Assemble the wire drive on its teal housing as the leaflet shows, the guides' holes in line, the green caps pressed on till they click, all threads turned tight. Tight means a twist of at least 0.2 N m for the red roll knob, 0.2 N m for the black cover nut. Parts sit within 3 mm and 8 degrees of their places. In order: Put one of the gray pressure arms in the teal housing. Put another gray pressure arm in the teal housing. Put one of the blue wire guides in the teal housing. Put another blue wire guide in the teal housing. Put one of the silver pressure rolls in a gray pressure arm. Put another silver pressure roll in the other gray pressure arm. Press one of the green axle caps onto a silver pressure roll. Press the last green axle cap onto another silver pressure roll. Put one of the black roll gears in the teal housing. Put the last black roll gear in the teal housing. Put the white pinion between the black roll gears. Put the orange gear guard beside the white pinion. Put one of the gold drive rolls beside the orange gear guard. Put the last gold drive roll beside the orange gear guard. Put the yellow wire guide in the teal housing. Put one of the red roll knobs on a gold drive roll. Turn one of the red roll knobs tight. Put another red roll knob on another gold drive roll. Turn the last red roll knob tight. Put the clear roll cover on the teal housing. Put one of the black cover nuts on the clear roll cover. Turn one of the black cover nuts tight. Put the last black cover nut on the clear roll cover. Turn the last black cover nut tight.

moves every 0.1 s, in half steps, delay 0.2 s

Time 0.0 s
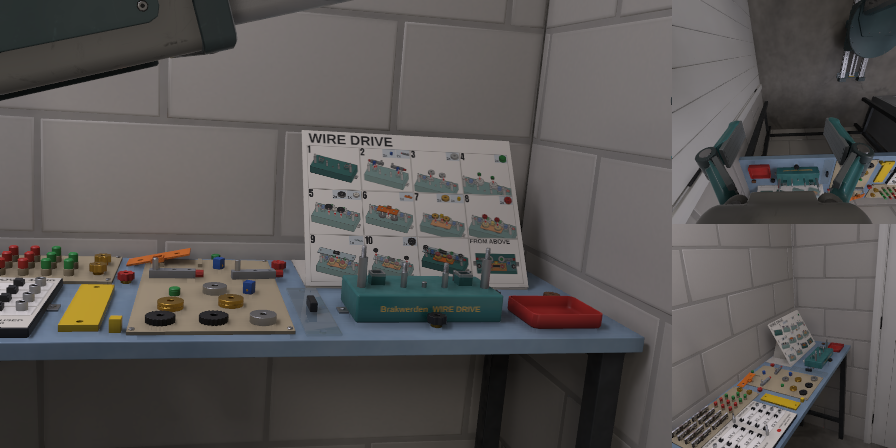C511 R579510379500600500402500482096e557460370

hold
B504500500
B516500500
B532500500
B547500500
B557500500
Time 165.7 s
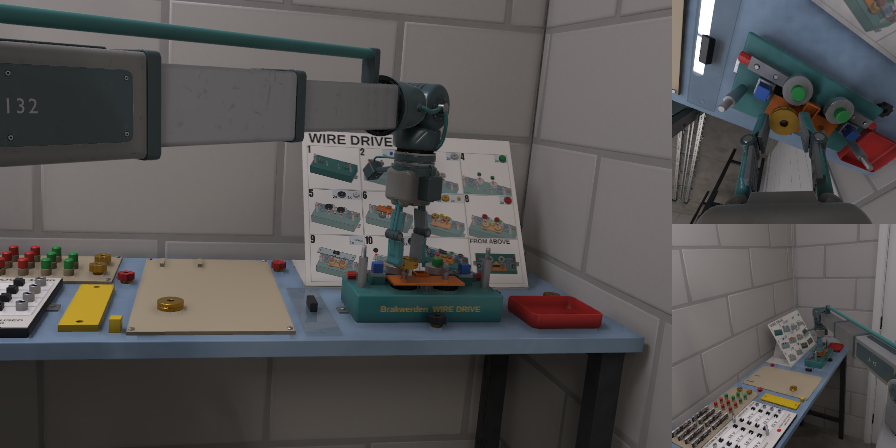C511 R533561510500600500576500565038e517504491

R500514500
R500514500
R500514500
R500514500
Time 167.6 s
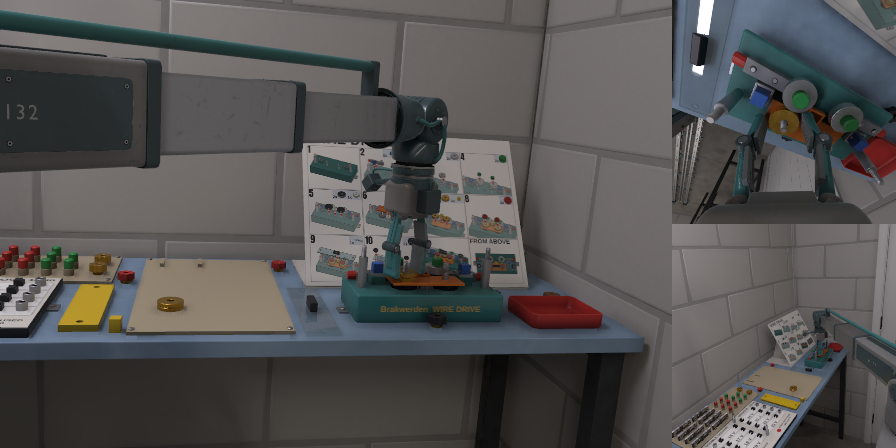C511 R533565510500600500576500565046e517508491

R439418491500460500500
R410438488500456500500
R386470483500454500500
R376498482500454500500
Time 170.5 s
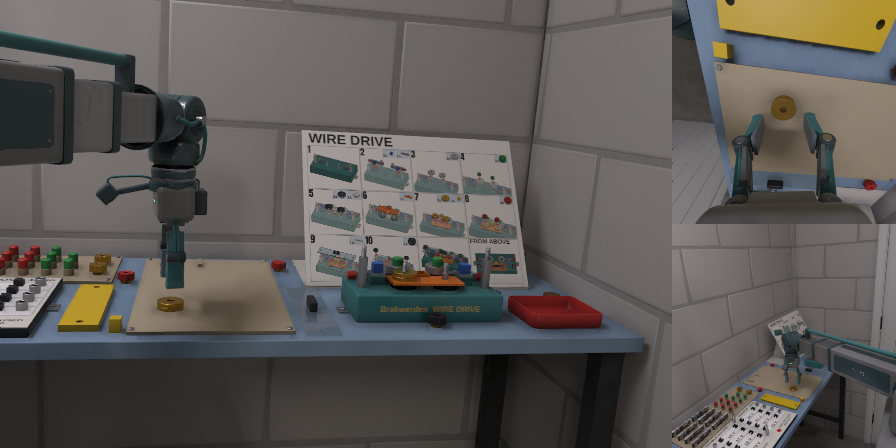C511 R445570497500600500466500594051e438513473

R500526500
R500524500
R500520500
R500514500
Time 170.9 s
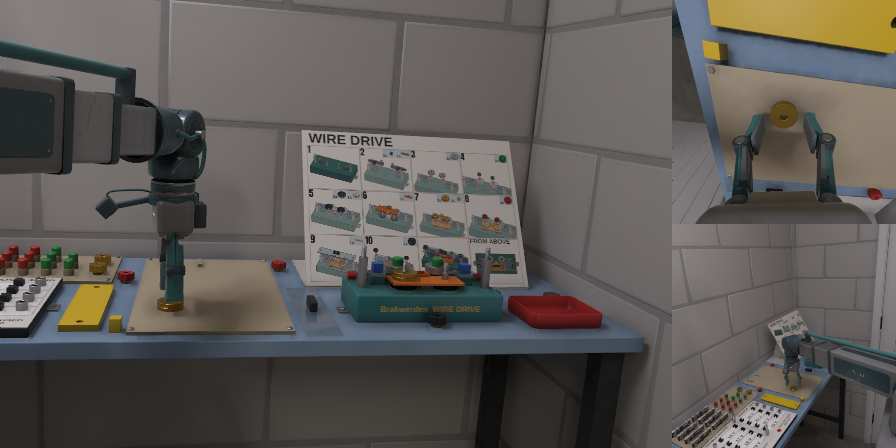C511 R445576497500600500465500594051e437518473

hold
hold
hold
R500500500500500500483
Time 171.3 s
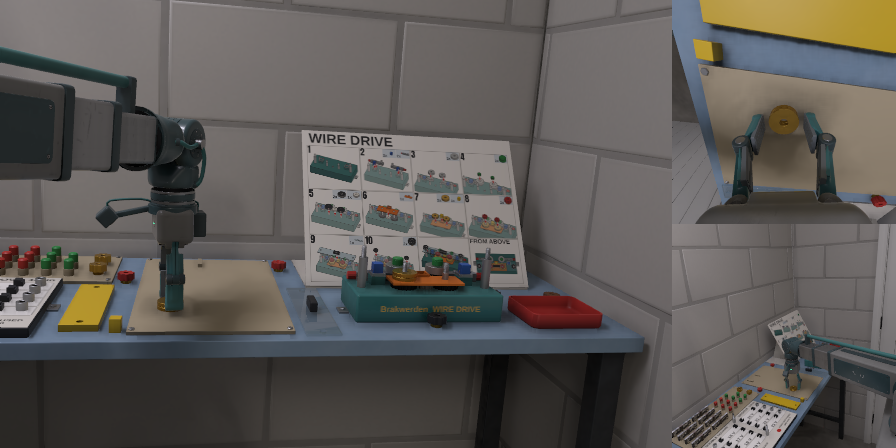C511 R445579497500600500465500594051e437519473

hold
hold
hold
hold
hold
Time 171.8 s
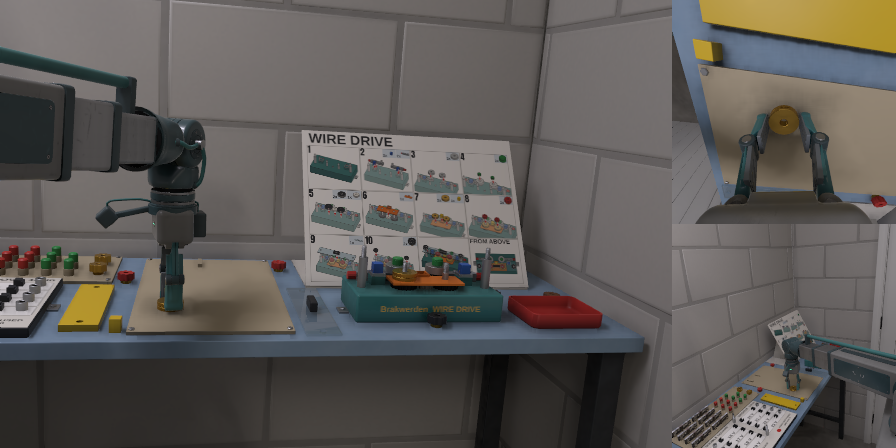C511 R445579497500600500465500594039e437519473

R500500500500500500493
R500500500500500500504
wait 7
R500484500
R503462501500496500500
R507432500500490500500
R515408503500484500500
R534394506500478500500
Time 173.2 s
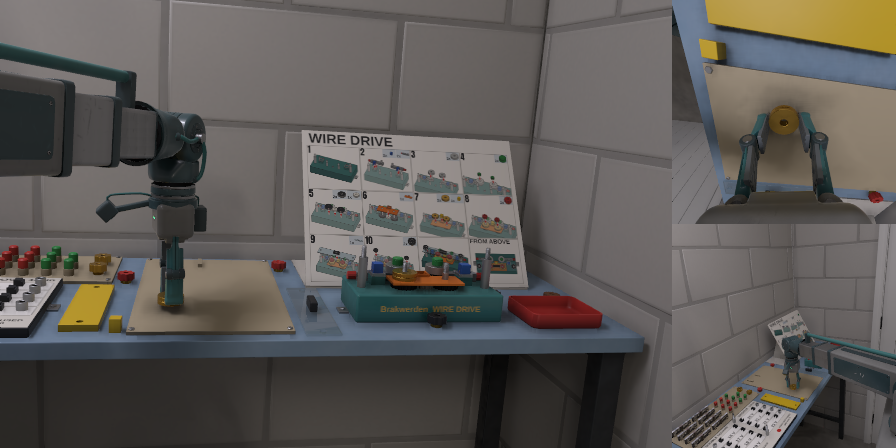C511 R445575497500600500464500593039e438518473

R553392508500474500500
R581408513498472501500
R602430517498472501500
R619456519500474500500
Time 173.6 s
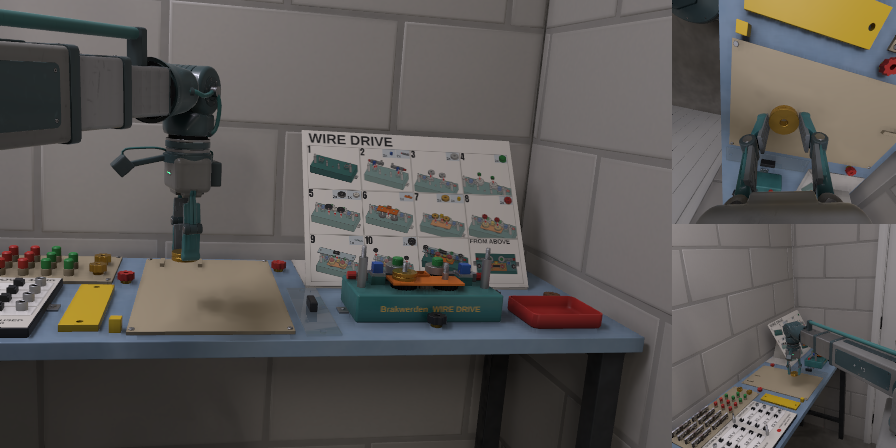C511 R453556498500600500450500587039e445500475

R628476521500474500500
R632486521499474498500
R632492521499472498500
R632494521499472498500
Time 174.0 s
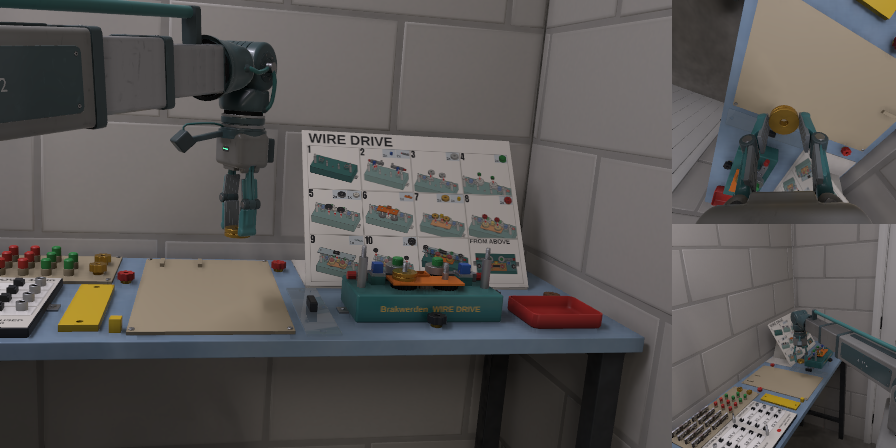C511 R471550501499600500439500579039e458495478

R632496521502472499500
R632494521502474499500
R632494521502474499500
R632494521500474500500
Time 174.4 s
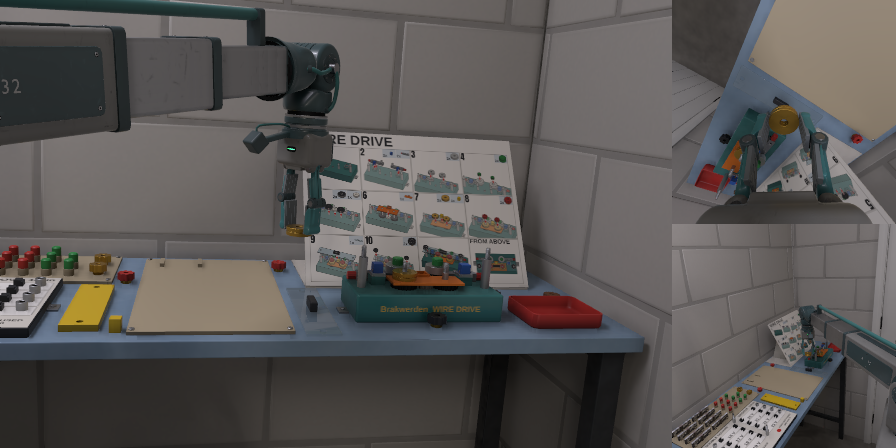C511 R494549505500600500427500568039e478494483

R632494521499472498500
R632494521499472498500
R632496521499472498500
R632500521500474500500
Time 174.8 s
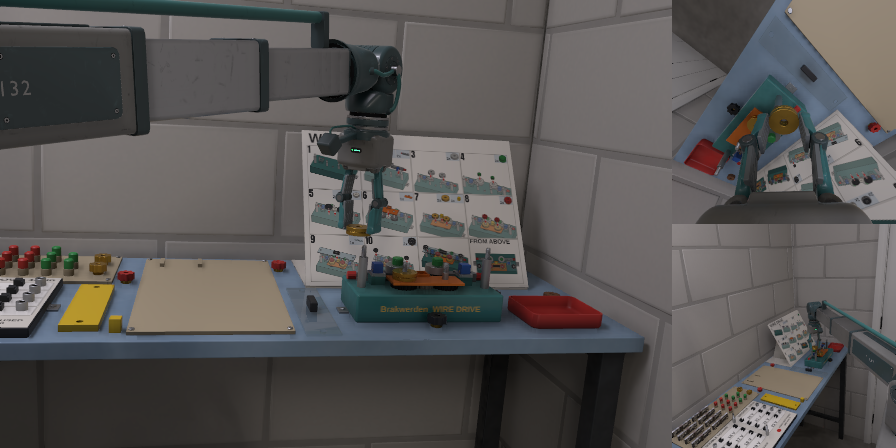C511 R516548508500600500417500555039e499493488

R629508520500474500500
R615524519502476499500
R596538514502478499500
R562544511
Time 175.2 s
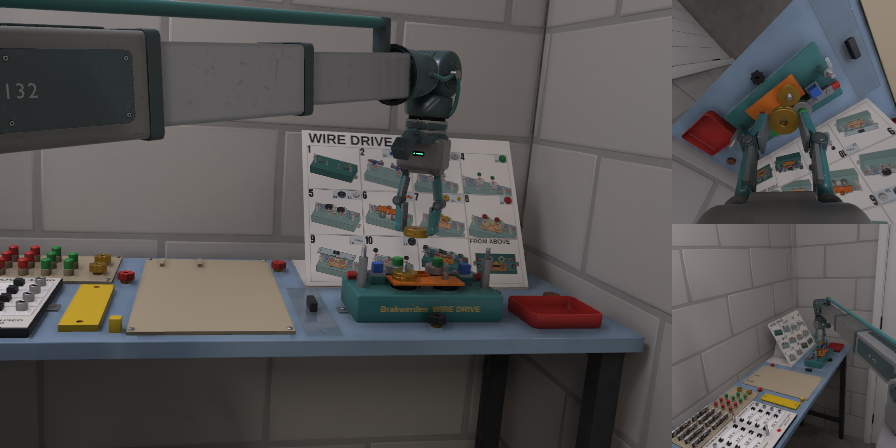C511 R539549512499600500409500541039e520493492

R534542506500492500500
R511528503
R502516499
hold
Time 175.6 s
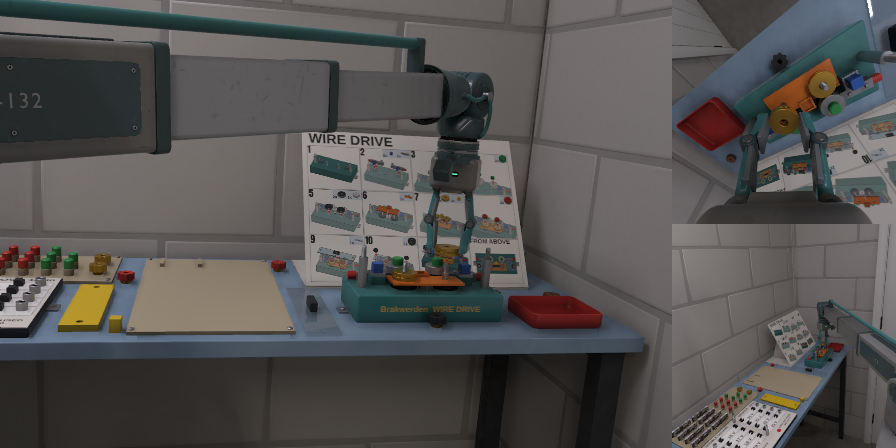C511 R549556514499600500406499534039e533499495

hold
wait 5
R501502502
R501506502
R499510503
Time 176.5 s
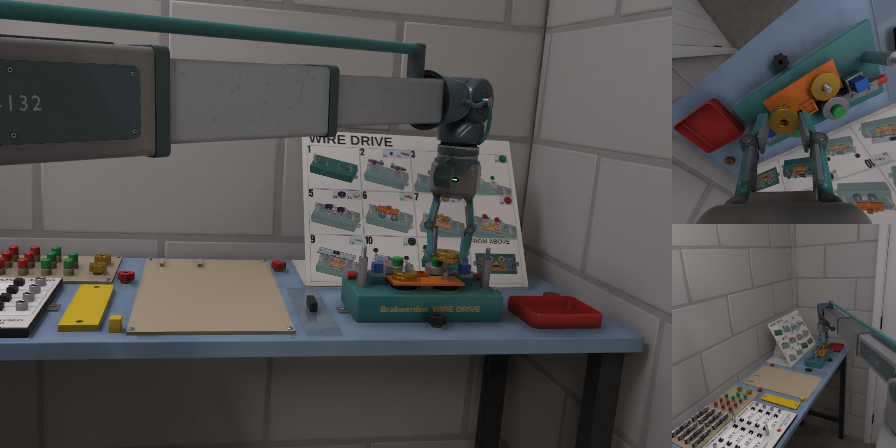C511 R549557513500600500406500534039e533501495

R498512501
R500514500
R500514500
R500514500
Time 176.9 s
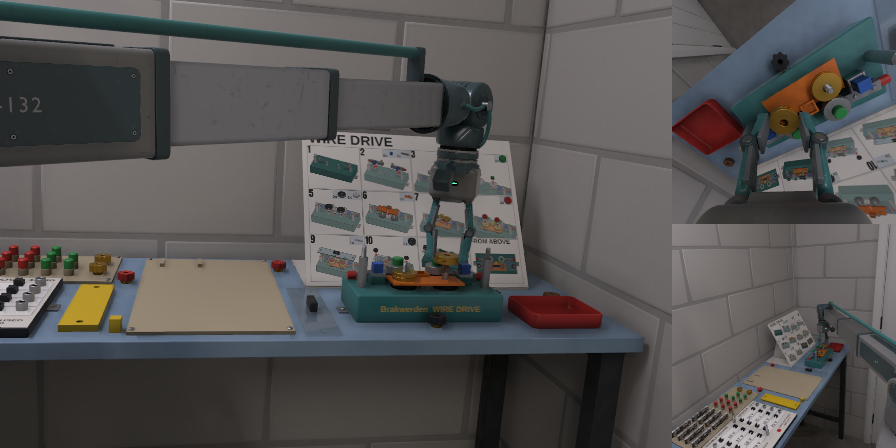C511 R549559514500600500406500534039e533502495

R500512500
R500512500
R500512500
R500512500
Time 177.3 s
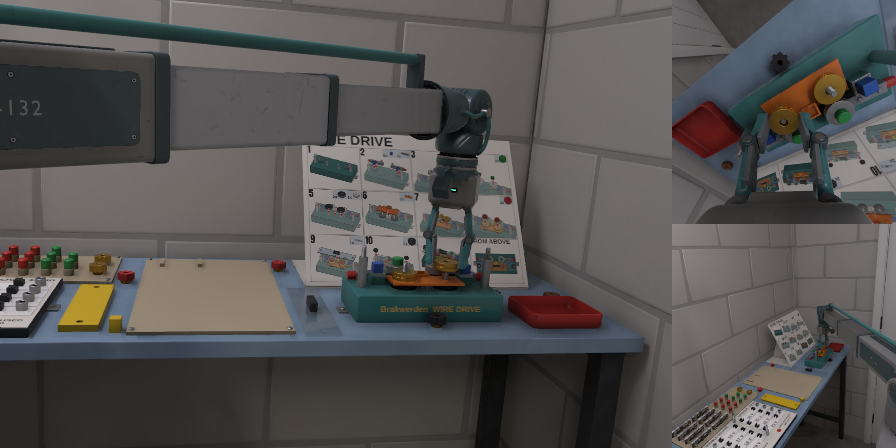C511 R549561514500600500406500534039e533505495

R500514500
R500514500
R500514500
R500510500
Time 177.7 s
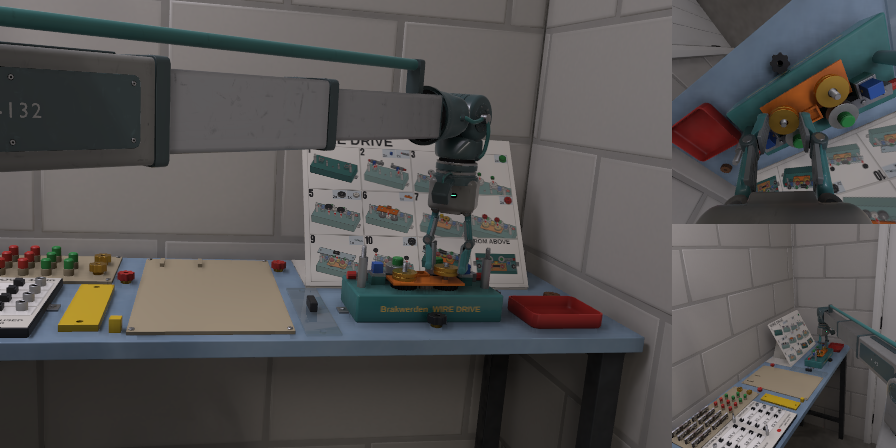C511 R549564514500600500406500534039e533506495

R500506500
hold
hold
R500502500500500500510
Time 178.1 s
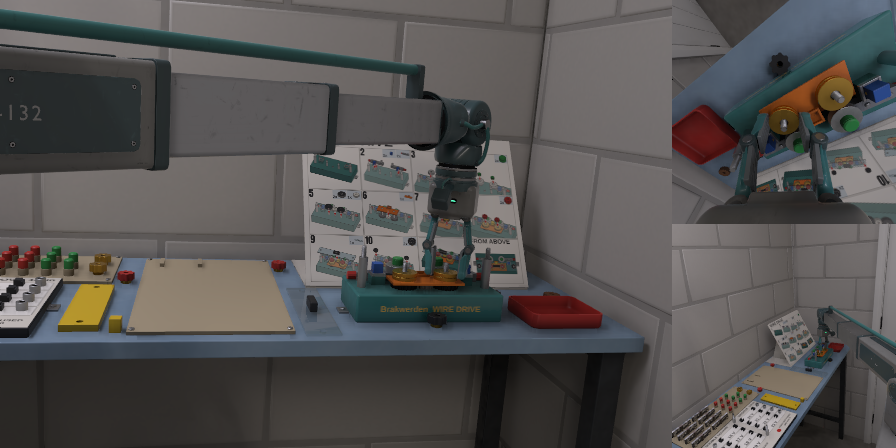C511 R549565514500600500406500534039e533508495

R500502500500500500507
hold
hold
hold
hold
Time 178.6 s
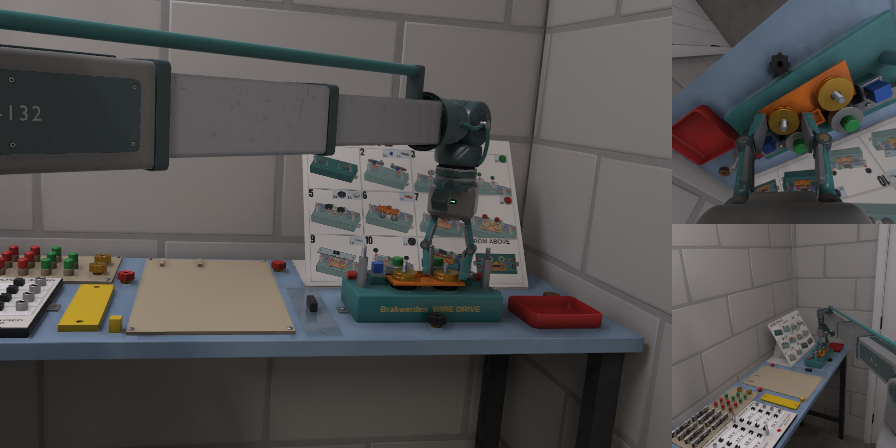C511 R549566514500600500406500534046e533509495

R500482500
R495462499500504500500
R480436493500512500500
R457422486500520500500
R426428476500526500500
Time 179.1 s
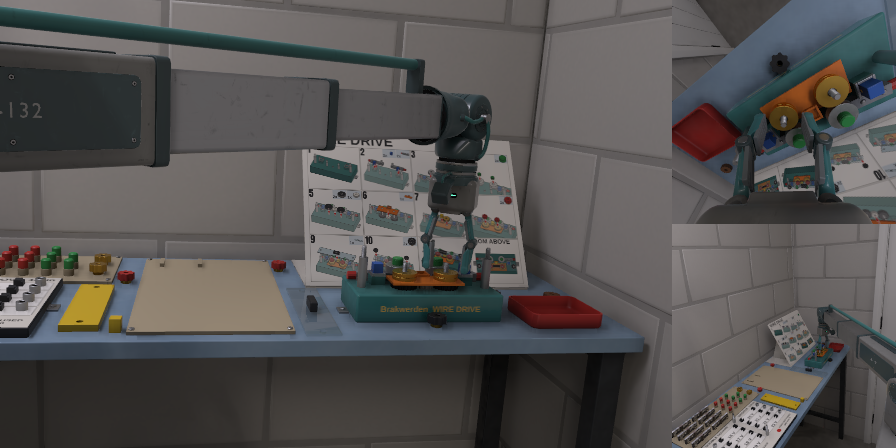C511 R549562514500600500406500535046e533506495

R399446466500528500481
R382470460500530500500
R375488457500530500500
R373500456500532500500
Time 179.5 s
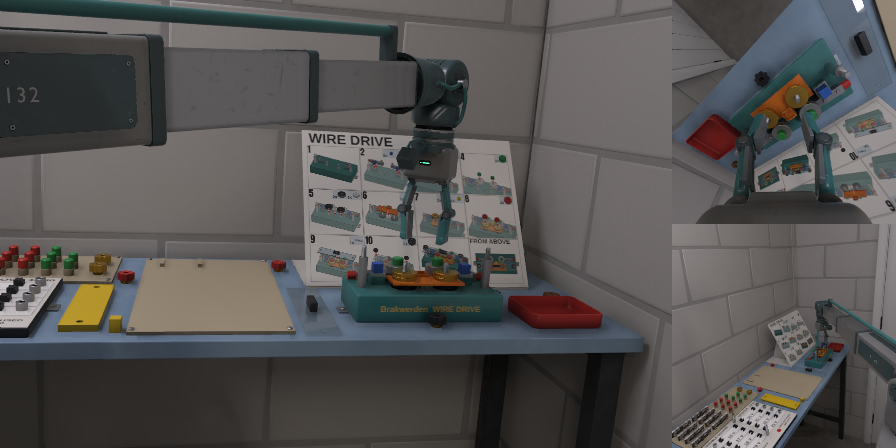C511 R534550508500600500413500550044e518495489

R373506456500532500500
R371506457500532500500
R373506456498530501500
R371506457498530501500
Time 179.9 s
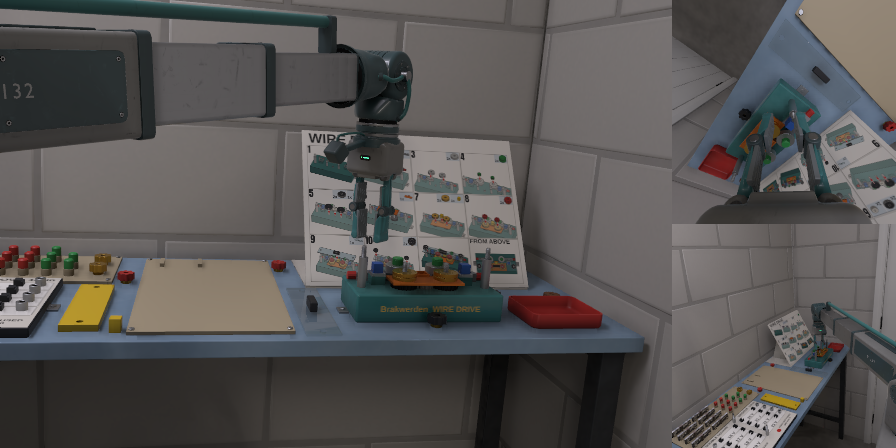C511 R515550502500600500423500564027e502495483

R373506456498530501500
R371506457500530500500
R371506457501530502500
R371506457501532502500
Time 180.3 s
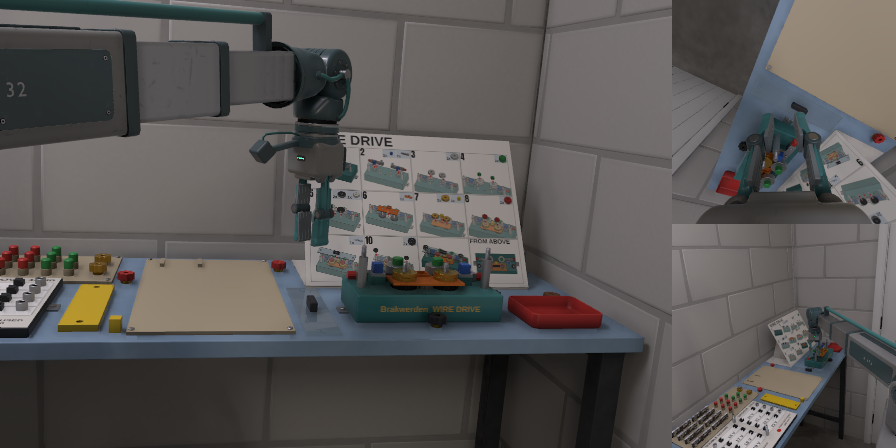C511 R490551494501600500437501578027e476497472

R373506456501532502500
R373506456500532500500
R373506456500530500500
R373508456498530501500
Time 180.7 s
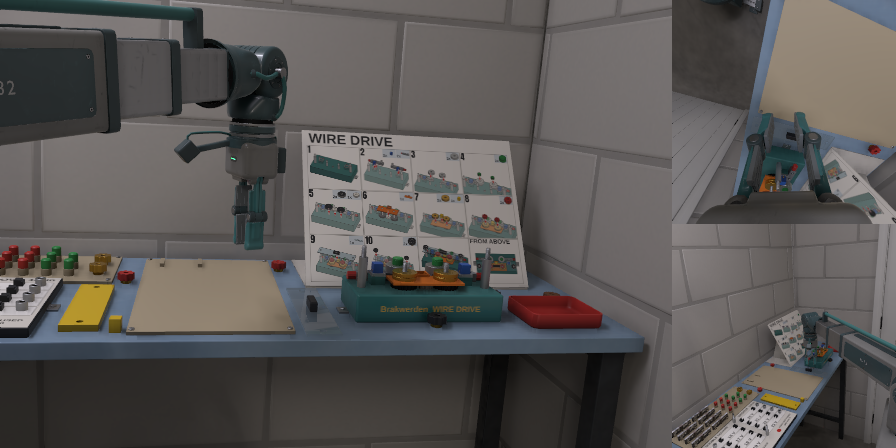C511 R468552486501600500453500588027e457498464

R373512456499530503500
R375524457499530503500
R382538460501530502500
R403558468500528500500
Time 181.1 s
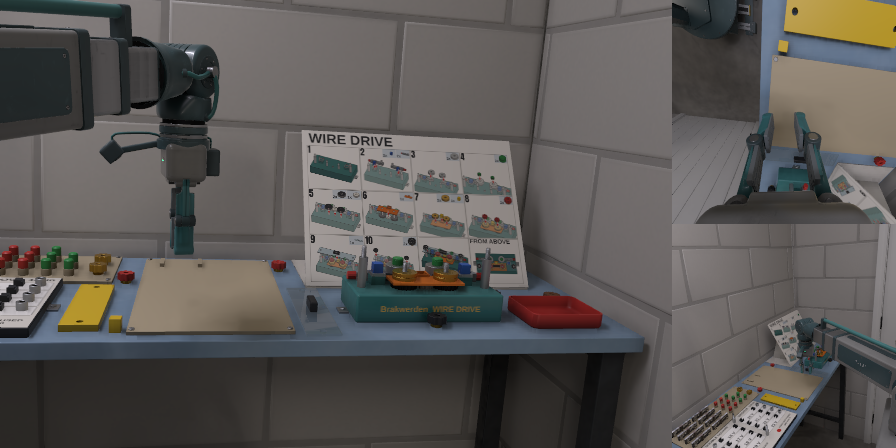C511 R446555479500600500470500595027e438499455

R429570477500526500500
R460568486500518500500
R482554492501510502500
R494534497
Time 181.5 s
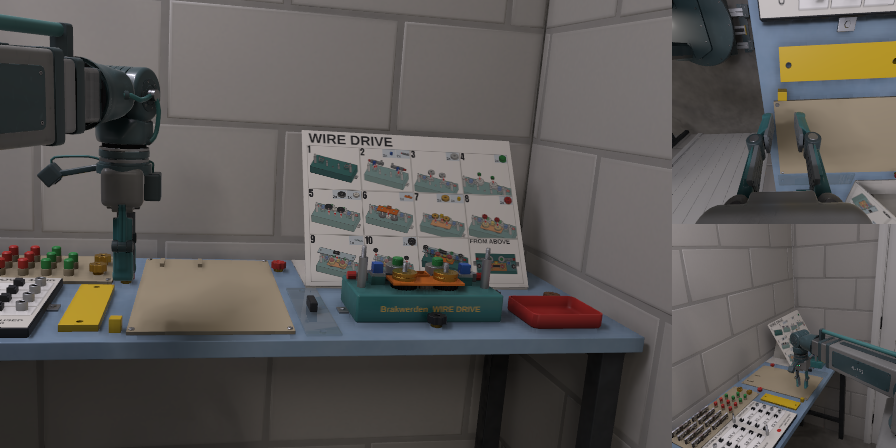C511 R432565474501600500485500599027e426508450

hold
R500506500
hold
hold
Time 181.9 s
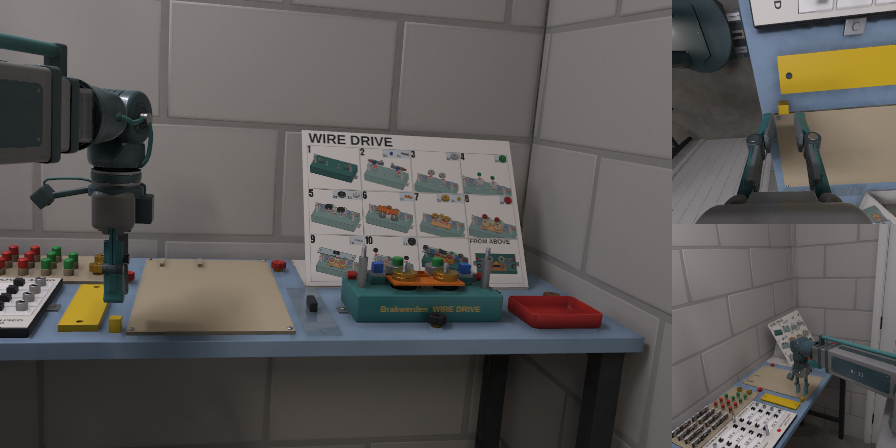C511 R431569474500600500486500599027e425512449

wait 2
R500514500
R500528500
R500538500
R500538500
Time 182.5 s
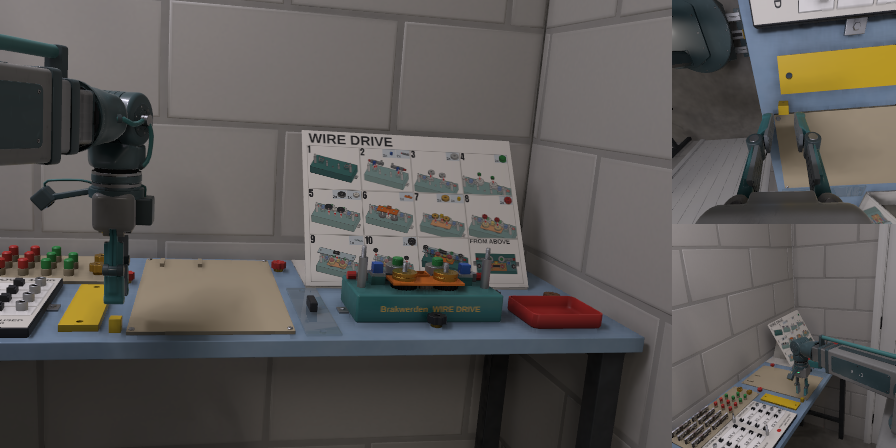C511 R431571474500600500486500599027e425512449

R499532498
R500528500
R500522500
R500516500
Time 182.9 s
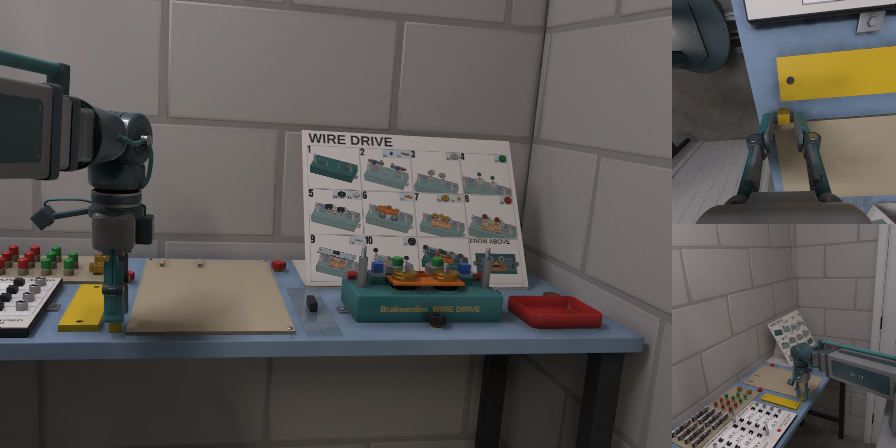C511 R431577474500600500486500599027e425517449

R500508500
hold
hold
R500500500500500500483
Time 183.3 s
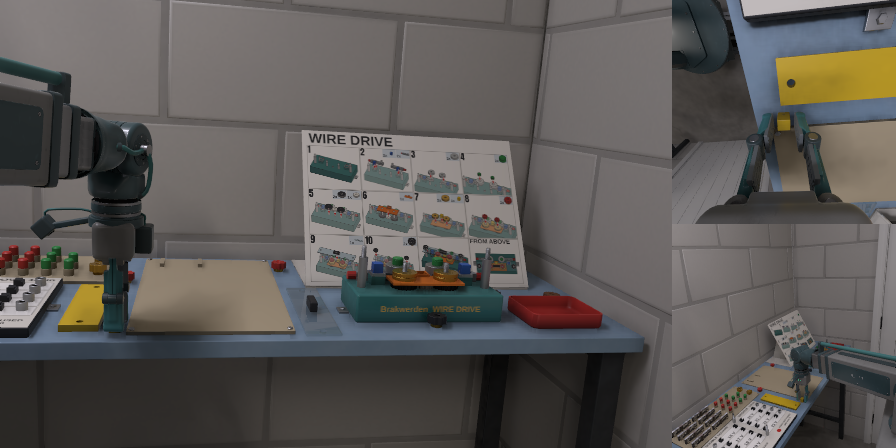C511 R431580474500600500486500599027e425520449

hold
hold
hold
hold
hold
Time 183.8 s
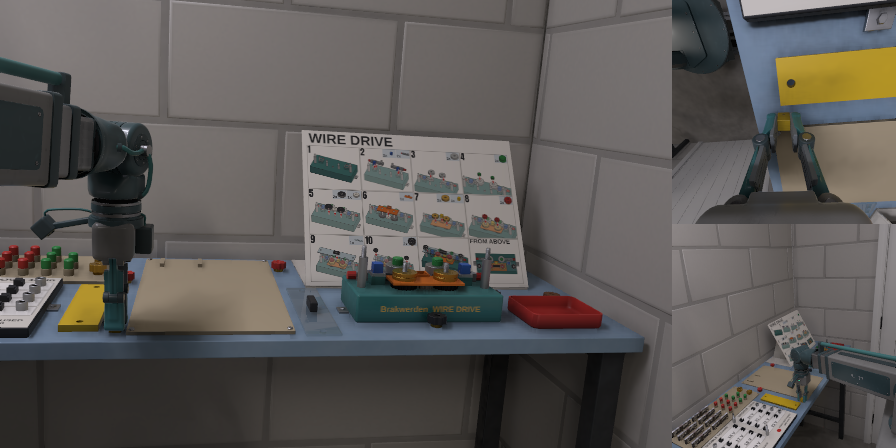C511 R431580474500600500486500599016e425520449

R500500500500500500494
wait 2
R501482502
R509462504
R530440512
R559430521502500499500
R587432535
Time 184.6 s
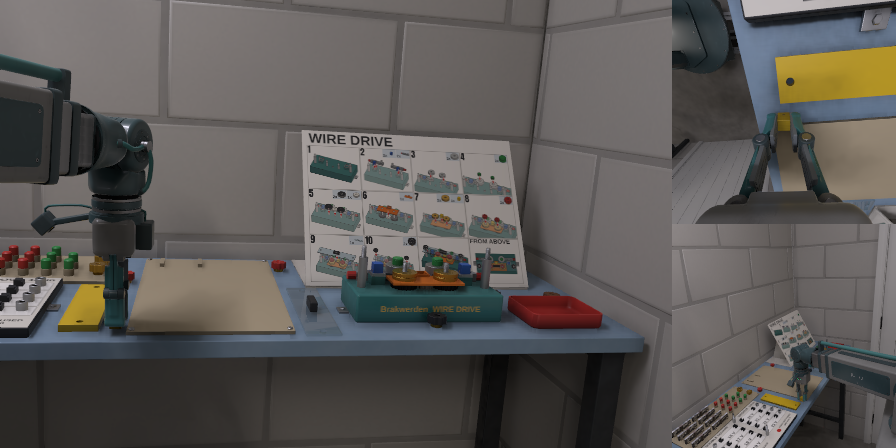C511 R432576474500600500486500599015e427516450

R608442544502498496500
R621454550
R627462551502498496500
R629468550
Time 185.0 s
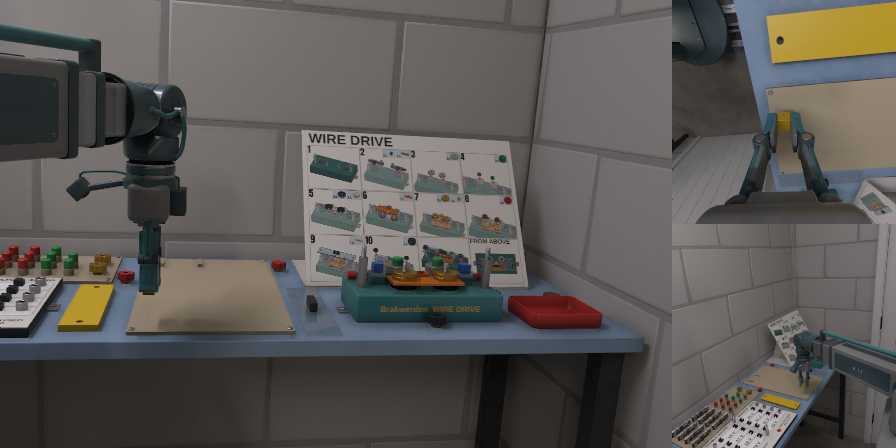C511 R444566479500600501486499599016e436509454

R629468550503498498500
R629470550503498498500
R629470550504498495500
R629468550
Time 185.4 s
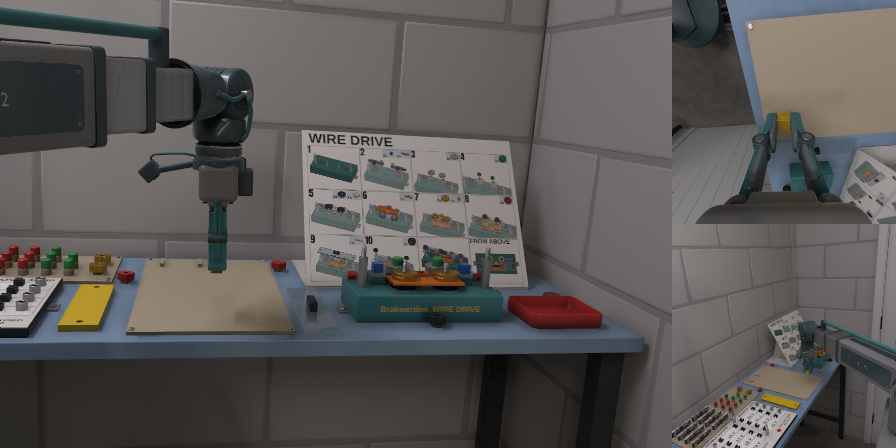C511 R466559487501600503485498599016e454503463

R629468550502500496500
R629468550503500498500
R627470551503498498500
R627468551
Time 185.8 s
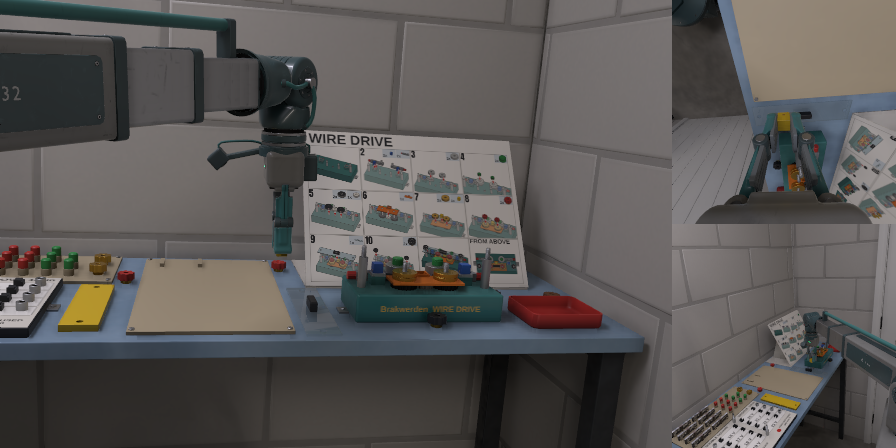C511 R488554496503600504484496599015e473499472

R627468551502498496500
R629470550
R629476550504498495500
R626496550
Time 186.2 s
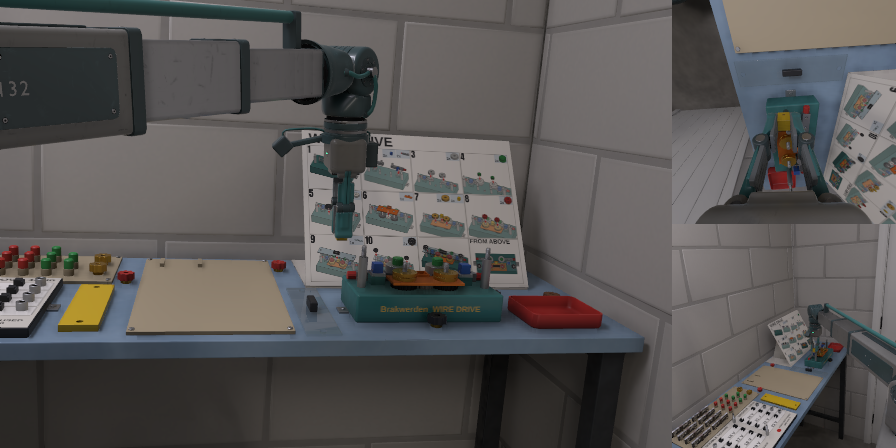C511 R512548506504600506483495598015e498493483

R620522548
R595554537503500498500
R566576526
R533576513
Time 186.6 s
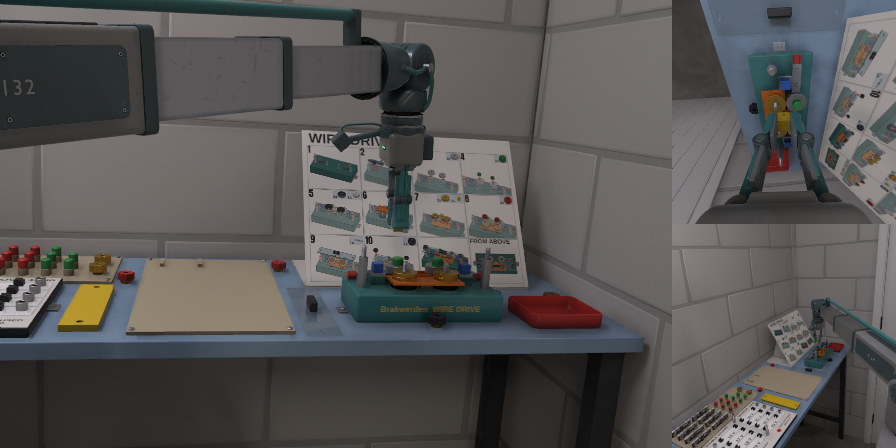C511 R531547513505600508482493598015e513493489

R515562505501500497500
R505538501
hold
R500506500
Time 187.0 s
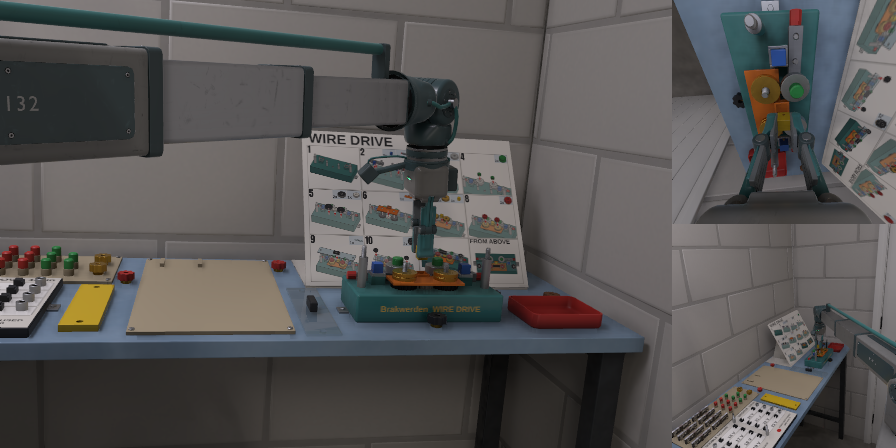C511 R540560517506599509482492598015e520505492

hold
hold
hold
hold
hold
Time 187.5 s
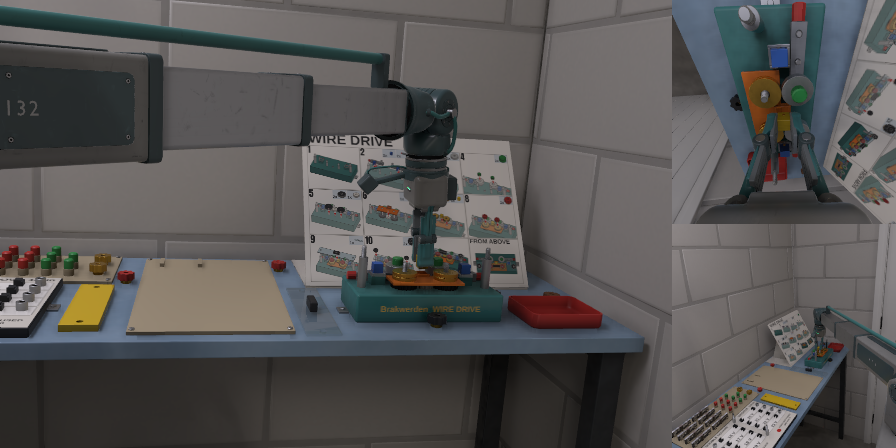C511 R540562517507599509482492598015e520505492

hold
R500502500
R500506500
R500508500
R500510500
R500510500
hold
R499504498
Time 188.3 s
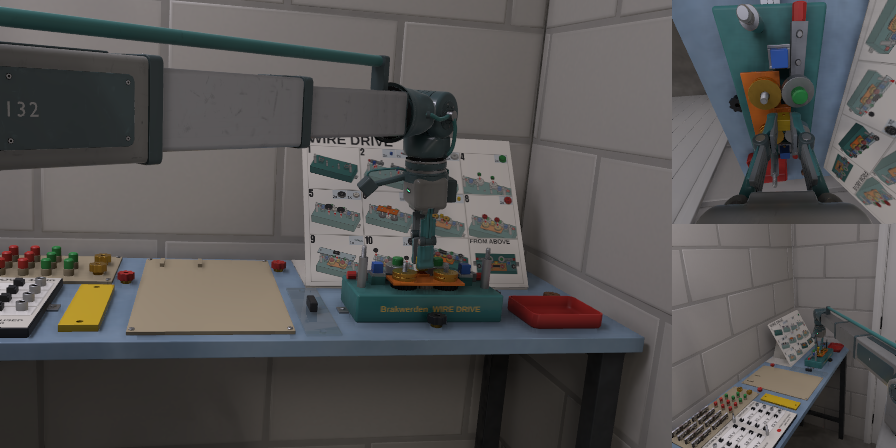C511 R540563517507599509482492598015e520507492

R498502497
R498502497498498501500
R499504498496500505500
R501506502491500508500
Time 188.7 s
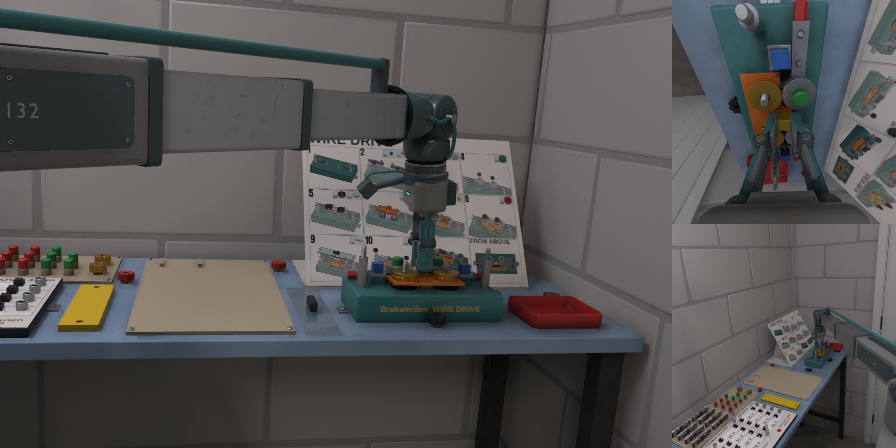C511 R540564517507599509482492598015e520507492

R502508503485500511500
R502506503484500509500
R502504503
hold
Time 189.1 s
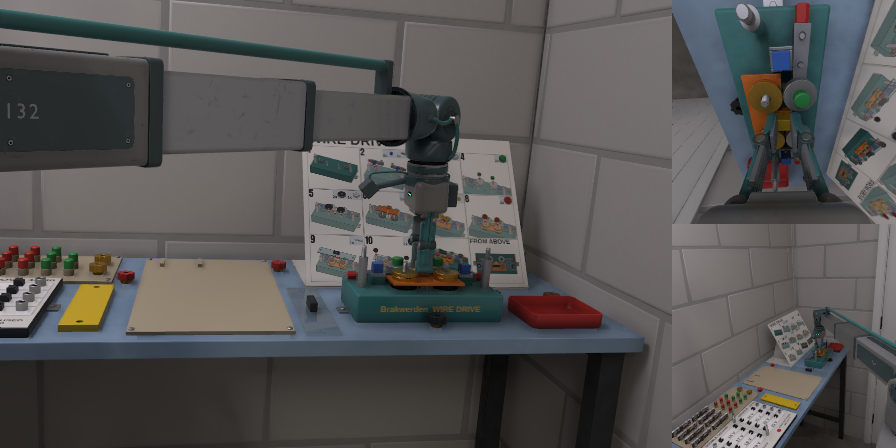C511 R540564516503600505482496598015e522508495

hold
R500502500500500500510
R500500500500500500507
hold
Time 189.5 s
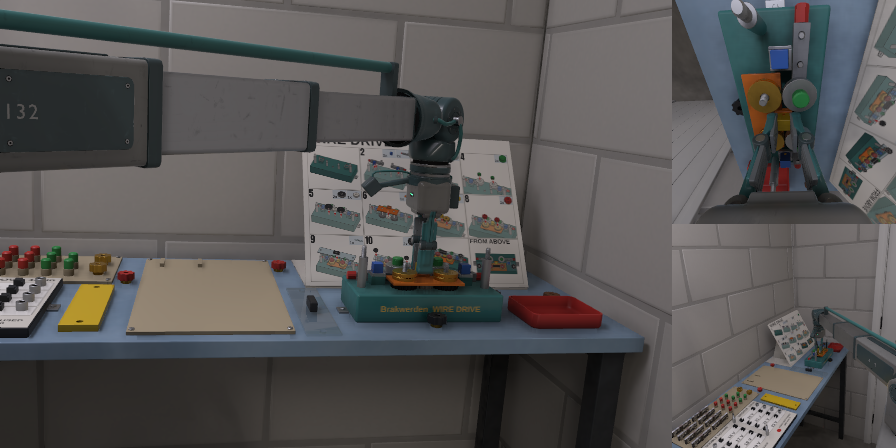C511 R540565517501600500482500598015e524508498

hold
hold
hold
R500484500
R497464502500498500513
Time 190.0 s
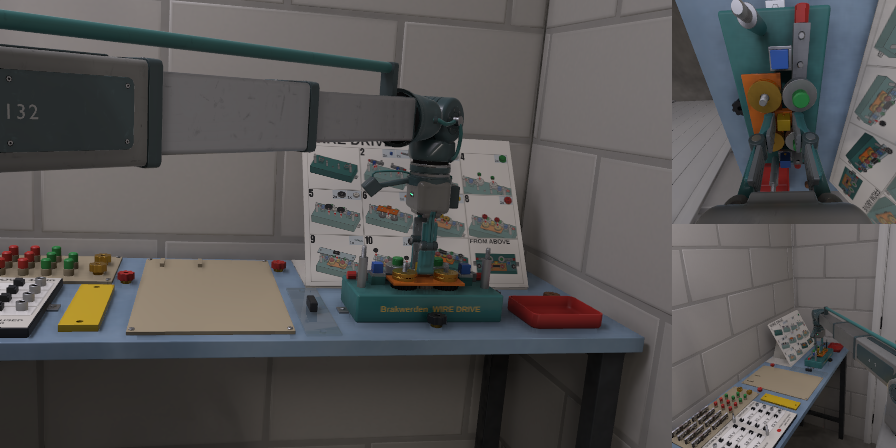C511 R540565517501600500482500598022e524508498

R479438512502492499500
R458424524505484497500
R429428541506478494500
R408442553508474493500
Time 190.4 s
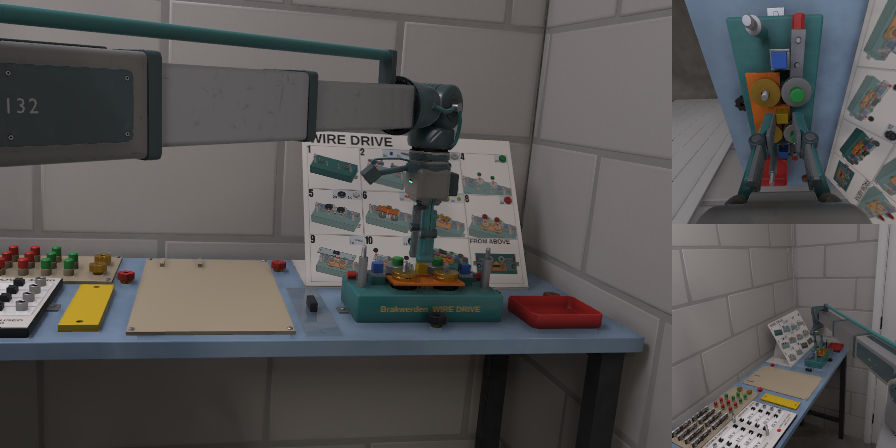C511 R537556519501600501478499598028e521500498

R393458562508474493500
R386468566508474493500
R383474565507474492500
R383476565507472492500
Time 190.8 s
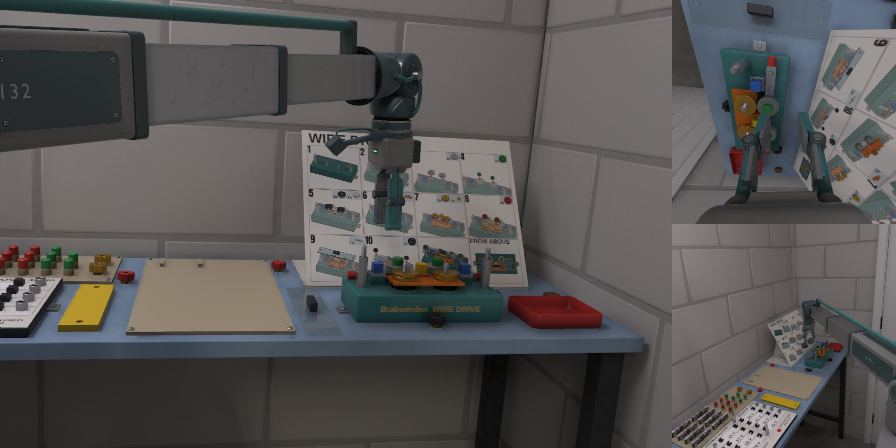C511 R523549527504600505465497594036e509494502

R383478565505472493500
R384478567505474493500
R384482567505474493500
R385488569506474490500
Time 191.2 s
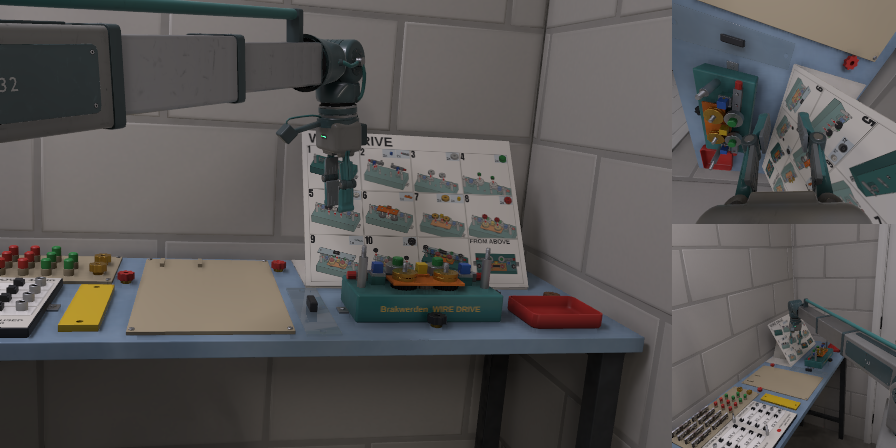C511 R503544538508599509451496587036e489491510

R393512571506472490500
R406538573506472490500
R431574568506474490500
R456600560504474491500
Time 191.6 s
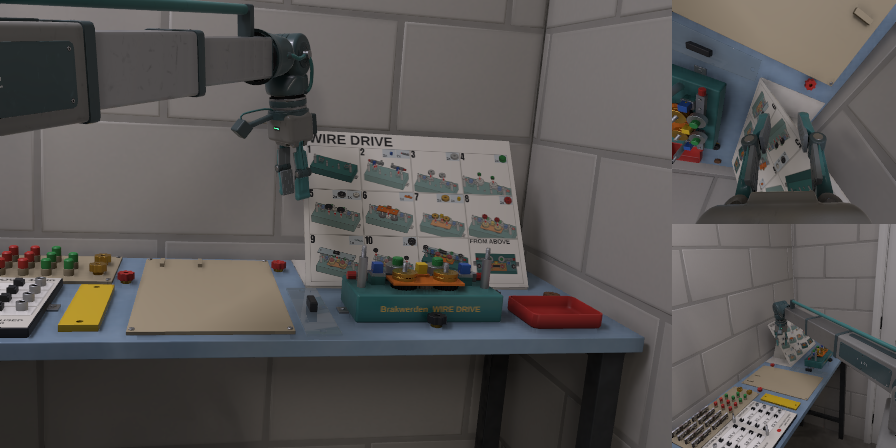C511 R484543550512598514437497578036e470489518

R482610545504476491500
R497606534504478491500
R504584523503486494500
R506558515502492496500
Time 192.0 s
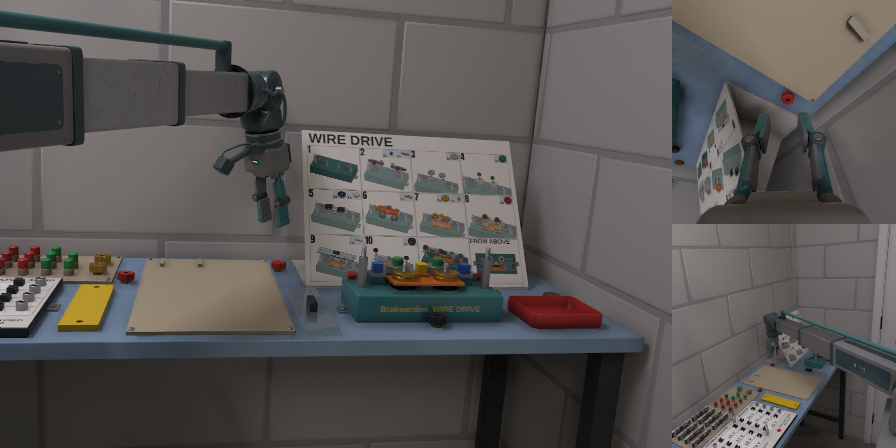C511 R477560560515597518426499567036e460503525

R505532509
R504516502
hold
hold
